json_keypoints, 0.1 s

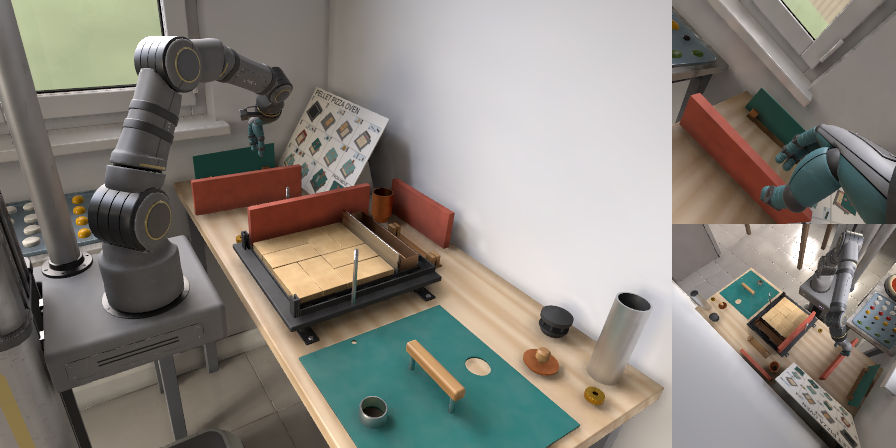R 418 356 184, 0 0 -100, 3 100 0, 30, tips 13 18 105, 18 61 105, 4 61 105. Base. Camera 7 -748 601, 45 75 -48, 87 -50 4
{"arm": {"points": [418.8, 355.9, 304.3, 417.5, 330.9, 184.3, 419.1, 381.2, 184.3], "thumb": [12.7, 17.9, 104.7], "index": [17.9, 60.5, 105.4], "middle": [3.8, 61.0, 105.2]}, "base": [0.0, 0.0, 0.000]}

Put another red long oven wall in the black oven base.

{"arm": {"points": [408.3, 404.4, 269.6, 406.8, 379.1, 149.6, 408.8, 429.8, 149.6], "thumb": [12.8, 17.6, 104.7], "index": [17.9, 61.0, 105.4], "middle": [3.9, 61.1, 105.2]}}
